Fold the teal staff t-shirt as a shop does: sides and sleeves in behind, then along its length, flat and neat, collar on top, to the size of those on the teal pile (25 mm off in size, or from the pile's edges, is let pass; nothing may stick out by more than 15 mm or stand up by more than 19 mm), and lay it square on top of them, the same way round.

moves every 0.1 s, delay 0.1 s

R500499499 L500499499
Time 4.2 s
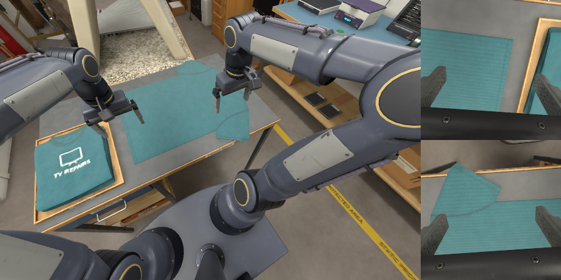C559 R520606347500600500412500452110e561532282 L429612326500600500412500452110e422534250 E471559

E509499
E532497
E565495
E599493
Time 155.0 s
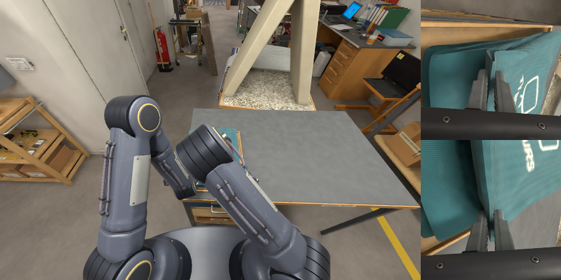C550 R533677348500571571500429571007e498567296 L479677348500571571500429571008e459561316 E500550

R501505492 L500505493
R500505492 L499505492
R500505493e493509501 L500506492
R500505493 L500505493
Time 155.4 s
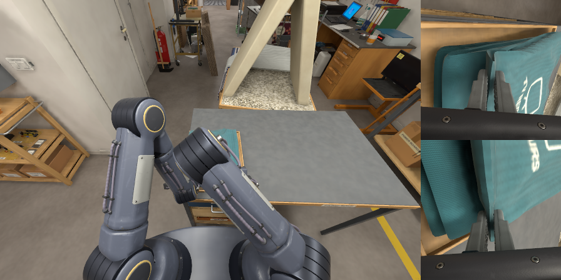C550 R533680345500570571500429570007e496570297 L479680345500571571500429571008e461564318 E500550

R500505492 L500505493
R500505493 L500505493
R500504494 L500505493
R500504494 L500504494
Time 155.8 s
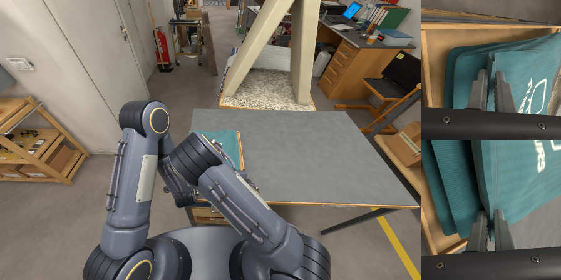C550 R533682343500570571500429570008e493574297 L479682343500570571500429570008e462567320 E500550

R500504494 L500504494
L500504494
R501503496
hold
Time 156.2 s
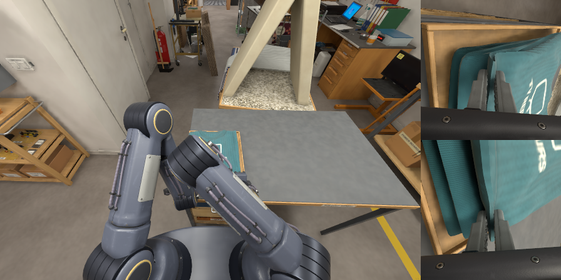C550 R533683342500570572500428570008e492576297 L479683342500570572500428570009e463569321 E500550

hold
hold
Re508495505
Re520487514
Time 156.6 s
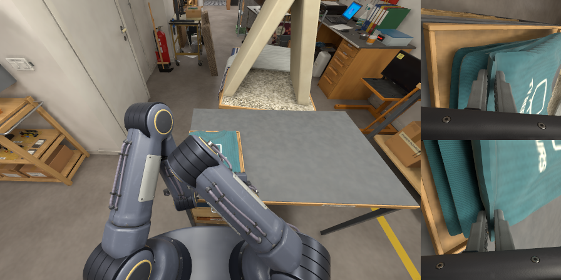C550 R533684342500570572500428570008e492577297 L479684342500570572500428570009e464570321 E500550

Re531483521
Re537483523
Re538485522
Re532489518
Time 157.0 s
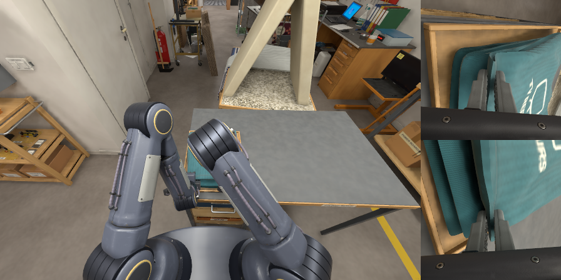C550 R533683342500570572500428570008e502571304 L479683341500570572500428570009e463569321 E500550

hold
hold
hold
hold
R500499498498500500510 L500499498499500500505
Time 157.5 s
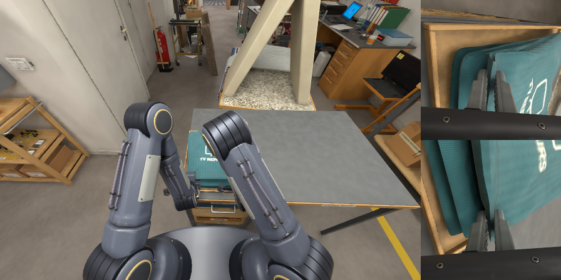C550 R533683342500570572500428570008e510569309 L479683341500570572500428570009e463569321 E500550

R500497499498500500511 L500497499499500500511
R500497500499500500500 L500497500
R500498501499500500517 L500498501499500500515
R500498502 L500498501
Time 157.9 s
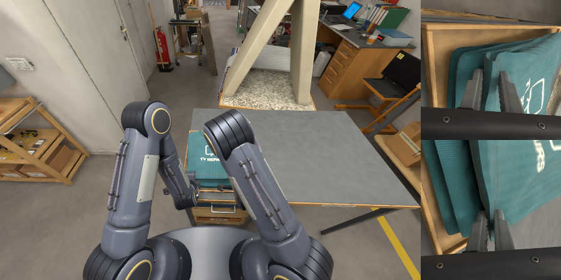C550 R533683342500570571500429570013e511567308 L479682342500570572500428570025e463568321 E500550

R501497502500500500510 L500498502499500500505
R501497502 L500497502
R500497501 L500497502
R500498501
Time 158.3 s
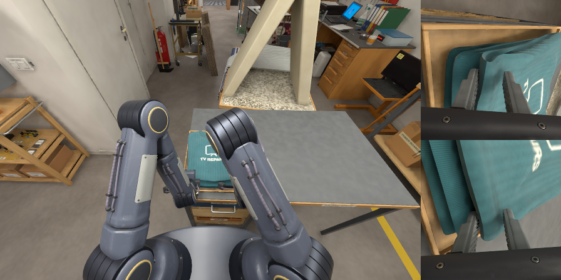C550 R533681343500571571500429571030e512565307 L479682343500571571500429571030e462566320 E500550

hold
R500500499 L501500499
R500500497 L500500497
R500500494499500500500 L500500495499500500500
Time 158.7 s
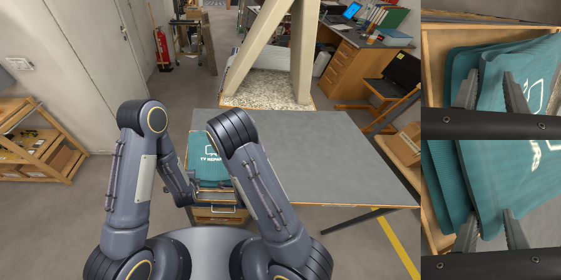C550 R533681343500571571500429571030e512565307 L479681343500571571500429571030e461566319 E500550

R500500492498500500500 L500500493498500500500
R500500491497500500500 L500500491498500500500
R500500492 L500500491498501500500e502497498
R500500491498500500500 L500500491497500500500
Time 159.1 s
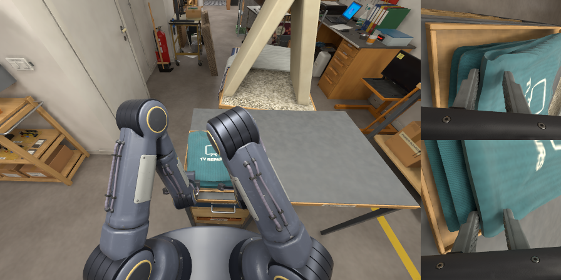C550 R533681340500573569500431573030e512564306 L478681340500572569500431572030e461565319 E500550

R500500491498500500500 L500500491497500500500
R500500491497500500500 L501500491498500500500
R500500492 L500499492498500500500
R500499492498500500500 L500499492
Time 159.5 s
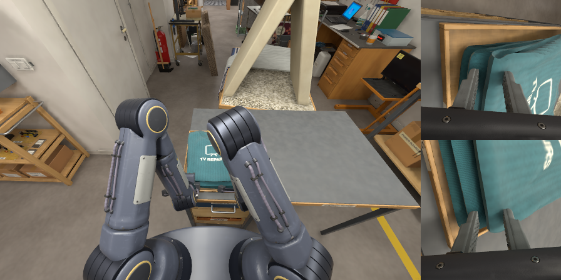C550 R533682337500575566500434575030e513563305 L479682337500575566500434575030e462564318 E500550

R500500493498500500500 L500500493499500500500
R500500494 L500500494499500500500
R500500495499500500500 L500500495499500500500
hold
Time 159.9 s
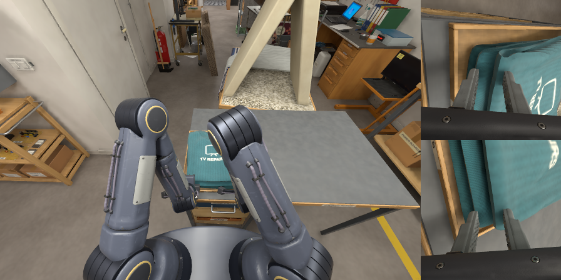C550 R533682334500576565500435576030e513562305 L478682334500576565500435576030e462564318 E500550

hold
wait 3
R500500499497500500503 L500500500497500500503
R500500500494500500507 L500500500493500500507
R500500500492500500500 L500500499492500500500
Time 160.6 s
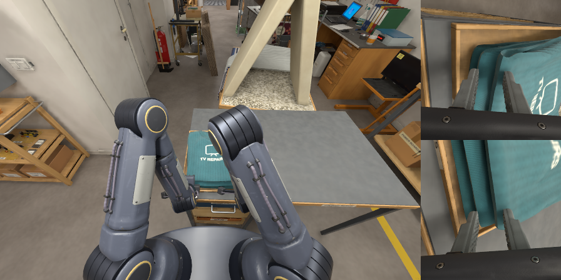C550 R533682334500578563500437578030e514561304 L478682334500577563500437577030e461563317 E500550

R500500499492500500503 L500500499492500500510
R500500499492500500500 L500500499492500500500
R500501499493500500500 L500500499493500500500
R500501500496500500500 L501501499496500500500
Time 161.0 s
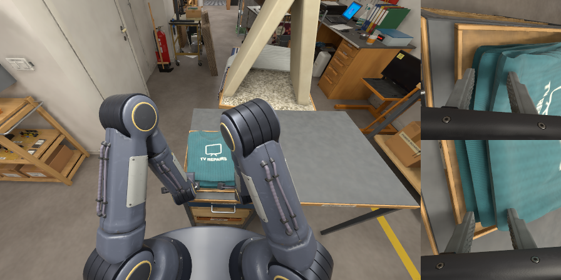C550 R533682334500584554500446584040e520555302 L478682334500584554500446584040e458558313 E500550

R501502499498500500500 L501503500
R501504499 L500504499
R500505499 L500504499
R499505499 L500505499
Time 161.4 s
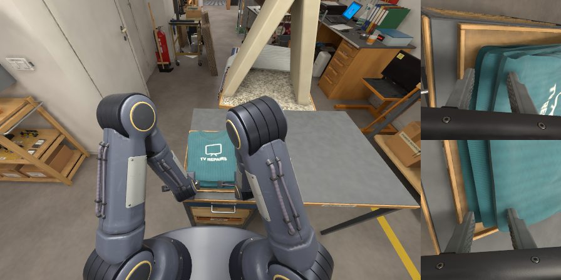C550 R533683334500587550500450587040e522555303 L478683334500586551500449586040e457558313 E500550

R500505499e495507504 L500505499
R500504500e495506504 L500505499
R500503500
R500499499 L500499500499500500500
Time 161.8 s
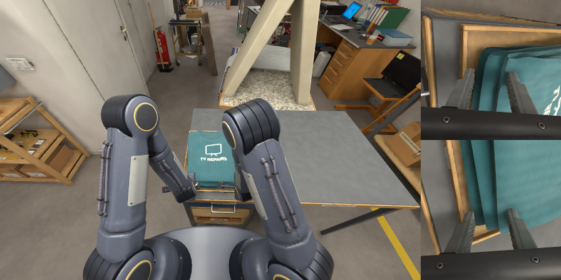C550 R533685334500587550500450587040e520557305 L478685334500586551500449586040e458560315 E500550

R500494499499500500500 L500495500498500500500
R500490499498500500500 L500491499498500500500e499487487
R500487499498500500500 L500488498498500500500e499484484
R500485498498500500500 L500485498498500500500e499482482
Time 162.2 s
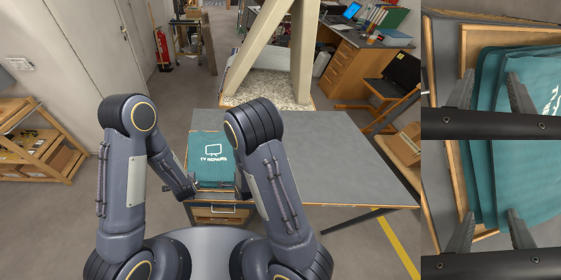C550 R533683334500587549500451587040e521555302 L478683334500587549500451587040e458557313 E500550

R500486498498500500500 L500485498497500500500
R500488498498500500500 L500488499
R501490499498500500500 L500491499499500500500
R503493500498498500500 L498493500498500500500
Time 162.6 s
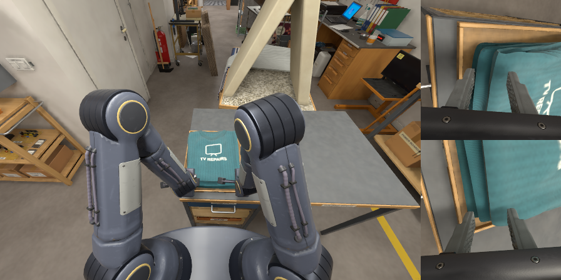C550 R533678334500589546500454589040e525548296 L478678334500589546500454589040e457550306 E500550

R506495501498497499500 L496495501498500500500
R510495502498495498500 L493495503498500500500
R512494503497493498500 L489494505496500500500
R515493504496491497500 L487492506495500500500
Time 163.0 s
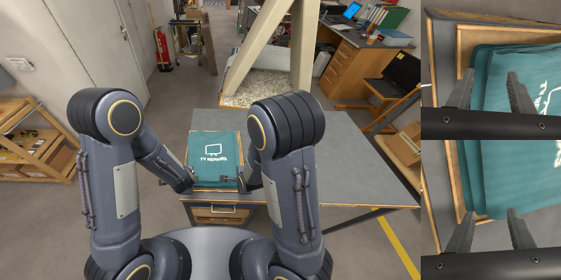C550 R535675334499590543495457590040e531546295 L477675334500590544500456590040e455548302 E500550

R517492505495490497500 L487492506495500500500
R515492504496491497500 L488493504496500500500
R512493503497493498500 L491494504497499500500
R510494503497494498500 L491494503497499500500e518495489
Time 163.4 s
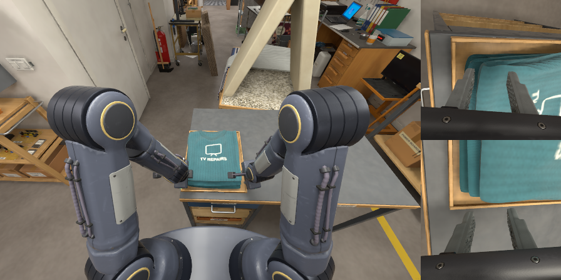C550 R542672337497593537481463591040e542542293 L471672337500593537500463593040e456543296 E500550

R512494503496494498500 L491493505497500500500e493497497
R515493504496492497500 L488492507496500500500e457500504
R517491506495490496500 L485492506494500500500
R518490505495489496500 L484491506494500500500
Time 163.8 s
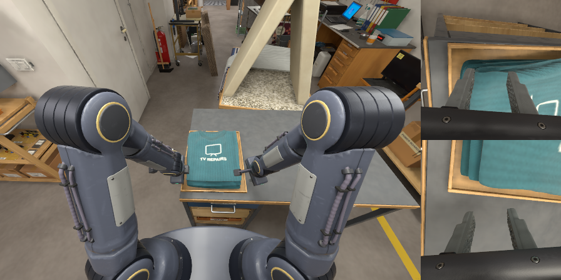C550 R547670338497595532471469590040e551541292 L467670340500595533499467595040e451542294 E500550

R518490505495489497500 L485491506495501500500
R519491505495490497500 L486491506495501500500
R519491505495490497500 L486491506494500500500
R518491505495490497500 L486491506494500500500
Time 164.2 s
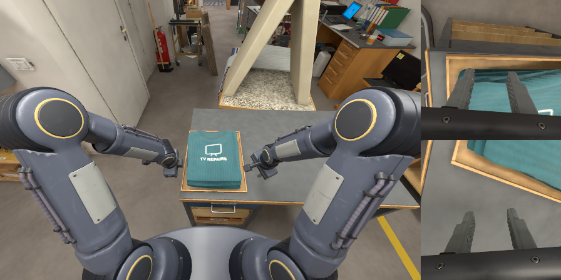C550 R555666341498597524455478586040e563541289 L461666343500597524499476597040e434544294 E500550

R518491505495490496500 L486491506495500500500
R515492504496491497500 L488492506496500500500
R512494503497493498500 L490494504497500500500
R509496502497495498500 L493495503497500500500
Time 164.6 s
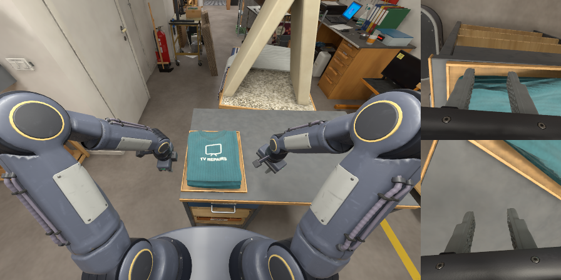C550 R563662343499599517442486580040e570541288 L455662346500599517499483599040e427545293 E500550

R505497501 L495497501
hold
R500499499500500500500
hold
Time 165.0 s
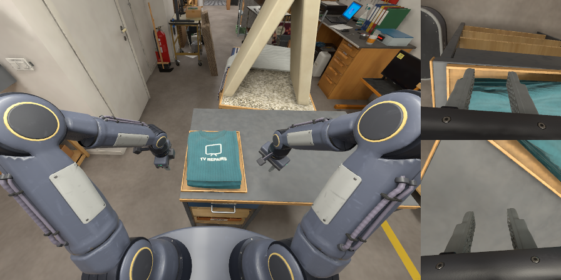C550 R565661344500599514438489578040e571542288 L453661347500599514499486599040e425546292 E500550

L500499500
E493502
E472506
E440512
E406518
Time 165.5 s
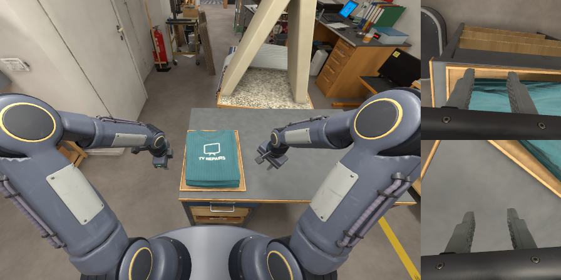C551 R561661346500599514436489576040e569541290 L449661345500599514496486599040e423546290 E498550

E378523
E360527
E355528
E365526
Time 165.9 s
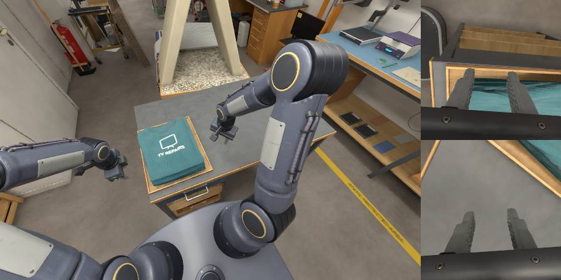C556 R504659362494599512409489539040e535540315 L403659312494599513452486587040e405544251 E472555

E387522
E419516
hold
hold
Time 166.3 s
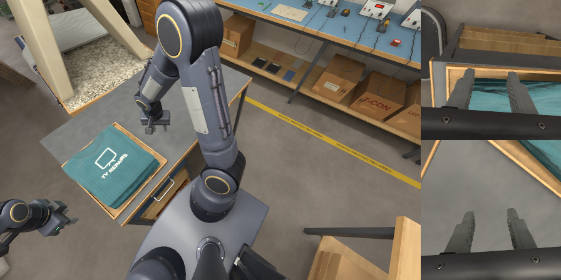C561 R438658348488599508401489489040e489538323 L376657254488599508416486552040e407542202 E442561

hold
hold
hold
hold
hold
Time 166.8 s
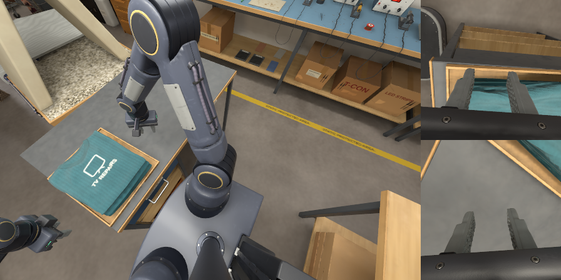C562 R430657343488599507402489482040e483538322 L375657246488599507412486546040e410542196 E438562

R496500498500501500500
R490501496500503500500
R483502494499505499500
R478503493499506499500
R471504491499508499500
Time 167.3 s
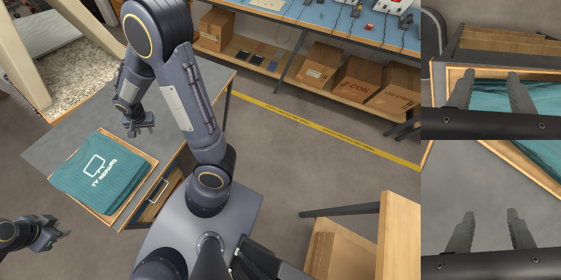C562 R426658342489599507402490486040e479539321 L375657246488599507412486546040e410542196 E438562

R468504489499510499497
R466504489498510499500e472513496
R465505489498510499500e472514496
R465505489498510499500e471515494
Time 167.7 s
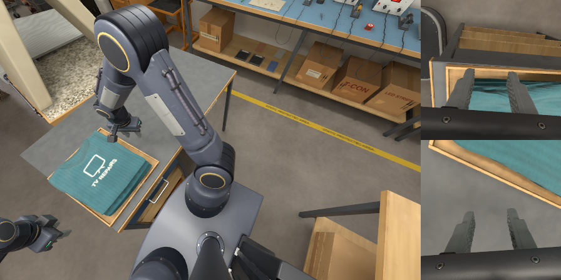C562 R412660338492599506400492499040e467543319 L375657246488599507412486546040e410542196 E438562

R465505488499510499500e471516491
R465505488499510499500
R465505489499511499500
R465504489498511500500
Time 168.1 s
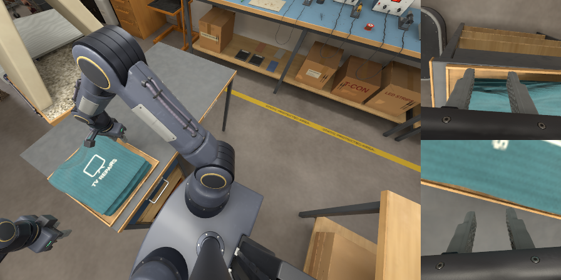C562 R397662333495600505401494515037e455550315 L375657246488599507412486546040e410542196 E438562

R466504489498510500500
R465505489499510499500
R466505490499510499497
R465505489498510499500
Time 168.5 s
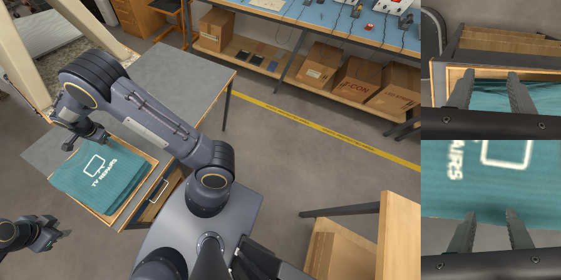C562 R382665329497600503405496530037e444558311 L375657246488599507412486546040e410542196 E438562

R466504490498510499500
R470504491499509499500
R475503492499507500500
R482502494499505500500
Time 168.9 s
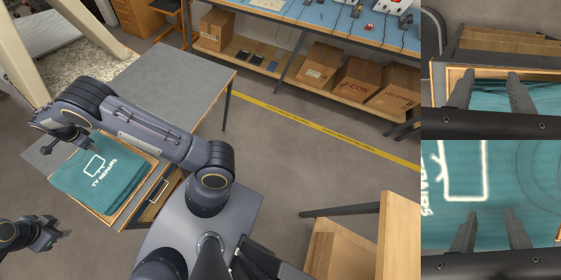C562 R367667325500600501410499544034e434571308 L375657246488599507412486546040e410542196 E438562

R488502496499504500500
R494502498
R499504499
R501506500
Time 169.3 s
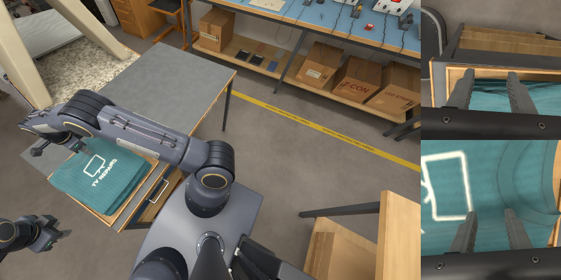C562 R361668323500600500413500549034e431577307 L375657246488599507412486546040e410542196 E438562

R502509500
R501510500
R501511500
R501511500
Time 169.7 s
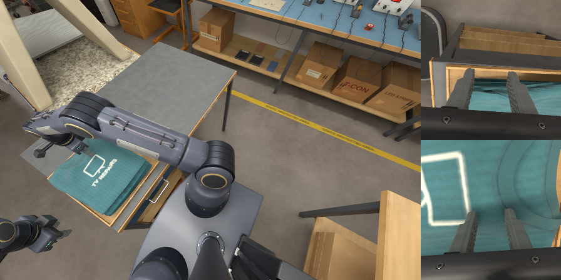C562 R361672323500600500413500549034e430579307 L375657246488599507412486546040e410542196 E438562

R501511501
R501511501
R502510500
R502508500
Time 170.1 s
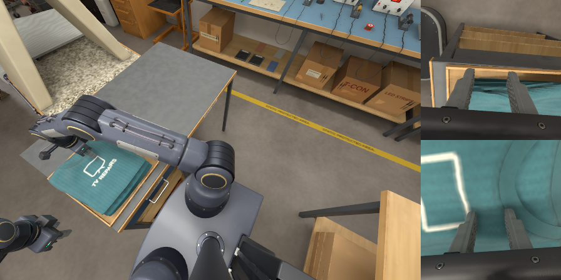C562 R360677323500600500413500549034e429582307 L375657246488599507412486546040e410542196 E438562

R502507500
hold
hold
hold
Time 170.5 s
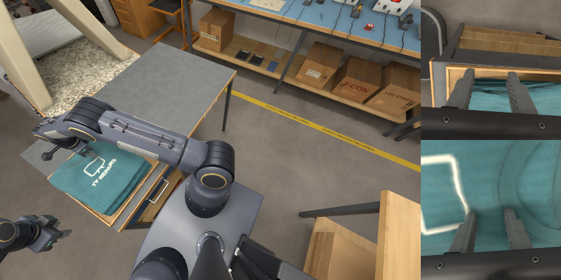C562 R360679323500600500413500549034e428583307 L375657246488599507412486546040e410542196 E438562

hold
R502496500
R502489500
R502483500
R502479499 L502499500
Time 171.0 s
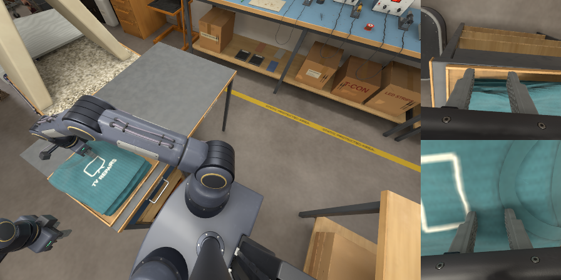C562 R361676323500600500413500549034e429582307 L375657246488599507412486546040e410542196 E438562

R502479500
R503482500
R509489497500499500500
R516496494500498500500
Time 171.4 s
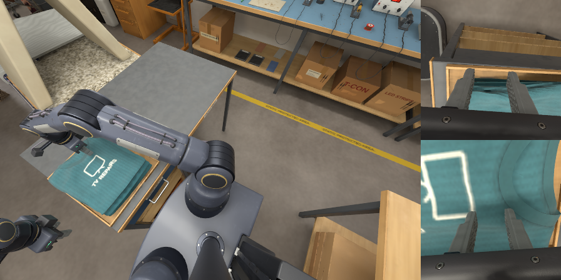C562 R361668323500600500413500549034e431577307 L375657246488599507412486546040e410542196 E438562

R522498493500497500500
R527499492500496500500
R529499491500496500500
R529499490500496500500
